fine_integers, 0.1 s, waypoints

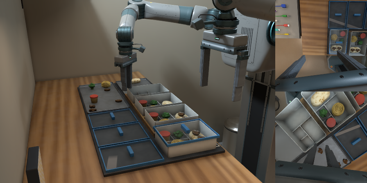R 596 -237 942, 0 1 -100, 83 56 0, 33. L 552 348 1115, 0 0 -100, 0 -100 0, 128. Base. Camera 1098 928 1399, -40 -84 -35, -90 44 -2
59639,-23712,94236,-14739,-27687,-89,3338,55197,34814,111485,31397,22,-19,12800,0,0,0

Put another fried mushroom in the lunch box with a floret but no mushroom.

62413,-27394,91401,-9729,-29909,46,3338,55206,34843,111479,31404,21,-8,12800,5,25,5
